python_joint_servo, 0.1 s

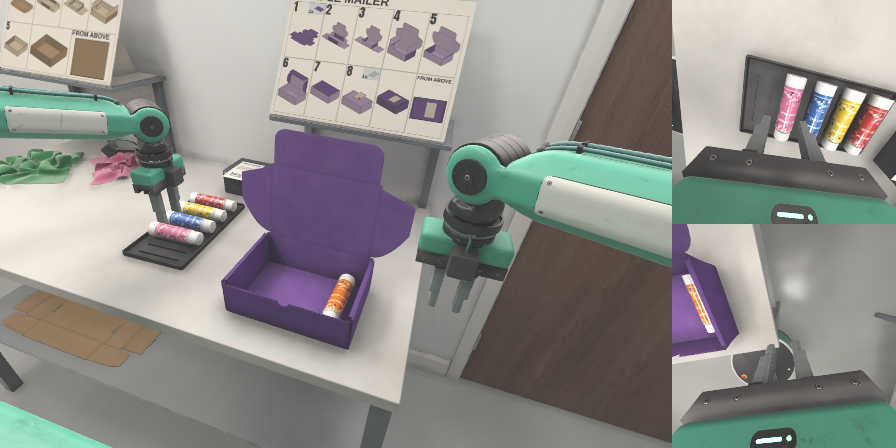R joints 129 53 -120 116 111 -83 56, 501 -271 164, 0 -1 -100, -1 -100 1, 24. L joints 113 48 -118 89 105 -79 131, 642 333 89, 0 -1 -100, 100 7 0, 40. Torso joints 481. Base. Camera 108 -194 521, 81 20 -55, 28 -96 7
right.servo_j([2.257, 0.931, -2.102, 2.027, 1.934, -1.452, 0.979])
right.gripper.move(0.024)
left.servo_j([1.964, 0.838, -2.057, 1.561, 1.838, -1.385, 2.280])
left.gripper.move(0.040)
torso.move(0.481)
base.move(0.000, 0.000, 0.000)

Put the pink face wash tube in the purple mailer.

left.servo_j([1.957, 0.836, -2.058, 1.558, 1.836, -1.379, 2.288])
